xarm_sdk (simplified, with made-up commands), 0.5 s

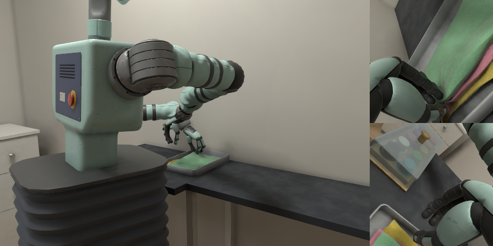R 379 192 110, 0 0 -100, -21 98 0, 18, tips 12 24 105, 18 54 105, 3 54 105. L 530 235 33, 21 5 -98, -33 94 -2, 7, tips 13 -29 104, 18 -48 106, 4 -50 105. Base. Camera -342 -931 429, 56 81 -18, 82 -57 -2
right.set_servo_cartesian([378.6, 191.6, 109.8, 179.8, 0.3, -167.8])
right.set_gripper_position(190)
right.move_thumb(12.3, 23.8, 104.5)
right.move_index(17.8, 54.4, 105.4)
right.move_middle(3.3, 54.3, 105.1)
left.set_servo_cartesian([530.1, 235.1, 32.8, -179.0, 12.2, -160.5])
left.set_gripper_position(72)
left.move_thumb(12.8, -29.4, 104.3)
left.move_index(17.8, -47.7, 105.8)
left.move_middle(3.6, -49.9, 104.9)
base.move(0.0, 0.0, 0.0)

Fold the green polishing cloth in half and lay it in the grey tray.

right.set_servo_cartesian([378.7, 191.7, 109.8, 179.8, 0.3, -167.8])
right.set_gripper_position(193)
right.move_thumb(12.4, 23.3, 104.7)
right.move_index(17.8, 54.6, 105.8)
right.move_middle(3.4, 54.2, 105.5)
left.set_servo_cartesian([531.1, 231.5, 32.1, -178.9, 12.2, -160.5])
left.set_gripper_position(0)
left.move_thumb(12.8, -36.9, 104.6)
left.move_index(18.0, -38.4, 104.4)
left.move_middle(3.6, -41.3, 105.0)
